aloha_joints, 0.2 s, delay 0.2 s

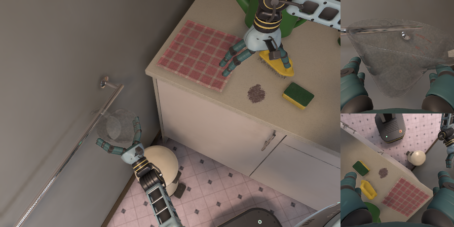R joints 119 13 -102 61 -57 102 157, 512 -59 294, -12 4 -99, 32 95 0, 112, tips 18 -85 120, 19 85 120, -19 84 120, -19 -85 119. L joints 15 18 -13 57 -141 -40 -120, 648 357 15, 94 17 30, 24 -94 -22, 112, tips 18 80 123, 19 -79 124, -19 -79 123, -19 79 123. Torso joints 748. Camera 197 327 879, 43 -17 -88, -44 -90 -4
[0.257, 0.315, -0.234, 1.001, -2.464, -0.694, -2.098, 1.00, 0.018, 0.080, 0.123, 0.019, -0.079, 0.124, -0.019, -0.079, 0.123, -0.019, 0.079, 0.123, 2.071, 0.221, -1.777, 1.056, -0.993, 1.784, 2.736, 1.00, 0.018, -0.085, 0.120, 0.019, 0.085, 0.120, -0.019, 0.084, 0.120, -0.019, -0.085, 0.119, 0.748]

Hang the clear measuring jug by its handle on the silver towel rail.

[0.079, 0.323, -0.204, 1.169, -2.444, -0.716, -2.143, 1.00, 0.018, 0.081, 0.122, 0.019, -0.081, 0.122, -0.019, -0.081, 0.122, -0.019, 0.081, 0.122, 2.071, 0.221, -1.777, 1.057, -0.993, 1.784, 2.737, 1.00, 0.018, -0.085, 0.119, 0.019, 0.086, 0.119, -0.019, 0.085, 0.119, -0.019, -0.086, 0.119, 0.748]
